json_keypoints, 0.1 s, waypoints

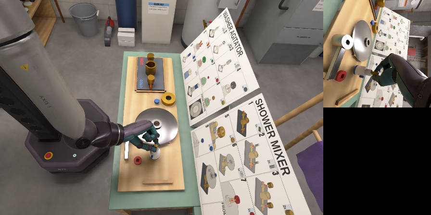R 543 -360 99, 66 -40 -64, 52 85 0, 0, tips 15 38 124, 16 57 125, 6 44 64, -10 41 57, -22 41 52. Base. Camera 506 -571 668, 10 53 -84, 100 -4 9
{"arm": {"points": [463.4, -312.3, 175.3, 537.5, -368.7, 98.9, 547.8, -351.6, 99.0], "thumb": [15.3, 38.1, 124.1], "index": [16.4, 56.7, 125.3], "middle": [6.4, 43.9, 64.4], "ring": [-9.7, 41.4, 57.1], "little": [-21.6, 41.0, 51.7]}, "base": [0.0, 0.0, 0.000]}

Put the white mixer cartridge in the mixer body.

{"arm": {"points": [476.0, -201.8, 215.0, 534.9, -273.7, 138.5, 549.0, -259.5, 138.6], "thumb": [18.2, 63.3, 112.2], "index": [20.6, 32.3, 113.3], "middle": [6.4, 44.9, 62.6], "ring": [-10.6, 42.1, 55.9], "little": [-21.6, 42.1, 50.5]}, "base": [0.1, 0.3, 0.000]}
